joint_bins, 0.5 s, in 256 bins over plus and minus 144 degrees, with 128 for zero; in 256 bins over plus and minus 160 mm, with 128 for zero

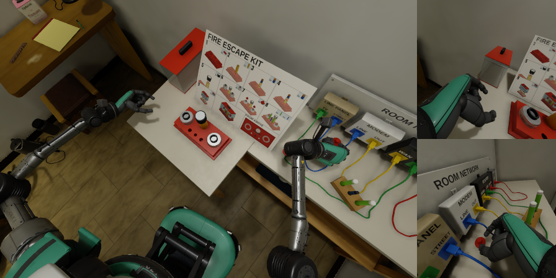R joints 76 26 -55 56 3 -84 139, 758 -373 52, 70 -16 -70, -22 -98 1, 10, tips 15 29 124, 15 65 125, 6 43 73, -10 40 66, -21 39 59. L joints 101 84 -99 100 98 -21 53, 608 345 97, 35 -71 -62, -90 -43 -1, 28, tips 15 -17 124, 15 -76 125, 6 -43 74, -10 -40 66, -21 -39 59. Torso joints 195. Base. Camera 401 -132 754, 24 26 -94, 44 -89 -13

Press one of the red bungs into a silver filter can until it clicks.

130 124 128 117 127 135 128 40 128 123 129 127 134 130 128 128 128 128 128 129 128 128 129 128 128 128 128 128 128 128 73 128 128 128 128 128 128 128 128 128 128 128 128 128 128 128 128 128 128 128
